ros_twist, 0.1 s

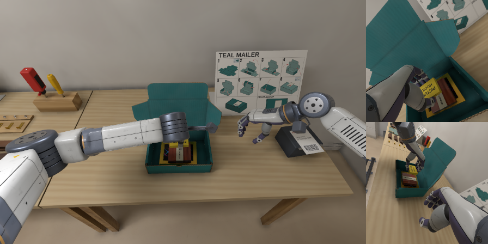R 515 -232 145, -9 17 -98, 57 81 9, 35, tips 15 22 125, 21 72 125, 4 72 126, -13 73 122, -28 75 109. L 525 11 111, 0 0 -100, -100 -3 0, 40, tips 15 -18 124, 21 -73 125, 4 -73 125, -12 -73 122, -27 -69 109. Base. Head 0 48. Camera 129 0 652, 67 0 -74, 0 -100 0

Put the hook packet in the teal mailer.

right_twist: {linear: {x: 0.000, y: 0.000, z: 0.000}, angular: {x: 0.00, y: 0.00, z: 0.00}}
right_gripper: {position: 0.035}
right_thumb: {thumb_x: 0.000, thumb_y: 0.000, thumb_z: 0.000}
right_index: {index_x: 0.000, index_y: 0.000, index_z: 0.000}
right_middle: {middle_x: 0.000, middle_y: 0.000, middle_z: 0.000}
right_ring: {ring_x: 0.000, ring_y: 0.000, ring_z: 0.000}
right_little: {little_x: 0.000, little_y: 0.000, little_z: 0.000}
left_twist: {linear: {x: 0.010, y: 0.002, z: -0.102}, angular: {x: 0.00, y: 0.00, z: 0.00}}
left_gripper: {position: 0.025}
left_thumb: {thumb_x: 0.000, thumb_y: 0.000, thumb_z: 0.000}
left_index: {index_x: 0.000, index_y: 0.000, index_z: 0.000}
left_middle: {middle_x: 0.000, middle_y: 0.000, middle_z: 0.000}
left_ring: {ring_x: 0.000, ring_y: 0.000, ring_z: 0.000}
left_little: {little_x: 0.000, little_y: 0.000, little_z: 0.000}
cmd_vel: {linear: {x: 0.000, y: 0.000}, angular: {z: 0.00}}
head: {pan: 0.00, tilt: 0.00}
